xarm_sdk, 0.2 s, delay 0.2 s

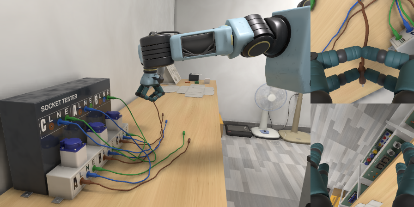R 345 -249 358, 0 0 -100, 0 100 0, 112, tips 19 -66 131, 19 66 131, -19 66 131, -19 -66 131. L 442 441 162, 0 -1 -100, -30 95 -1, 0, tips 19 5 108, 19 -7 108, -19 -11 107, -19 10 107. Base. Camera -498 688 416, 93 -27 -26, -27 -96 0
right.set_servo_cartesian([345.2, -249.3, 358.2, -180.0, -0.2, -180.0])
right.set_gripper_position(850)
right.move_thumb(18.6, -65.9, 131.1)
right.move_index(18.6, 65.7, 131.2)
right.move_middle(-18.6, 65.7, 131.2)
right.move_ring(-18.6, -65.7, 131.2)
left.set_servo_cartesian([441.7, 440.6, 161.7, -179.6, 0.0, -162.6])
left.set_gripper_position(0)
left.move_thumb(18.6, 5.4, 108.1)
left.move_index(18.6, -6.8, 108.4)
left.move_middle(-18.6, -10.8, 107.4)
left.move_ring(-18.6, 10.2, 107.3)
base.move(0.0, 0.0, 0.0)

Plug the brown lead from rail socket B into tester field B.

right.set_servo_cartesian([345.2, -249.3, 358.2, -180.0, -0.1, -180.0])
left.set_servo_cartesian([375.1, 542.6, 200.6, -179.8, 0.0, -130.6])
left.move_thumb(18.6, -2.9, 101.7)
left.move_index(18.6, 6.3, 97.6)
left.move_middle(-18.6, 1.1, 98.6)
left.move_ring(-18.6, -1.2, 98.7)
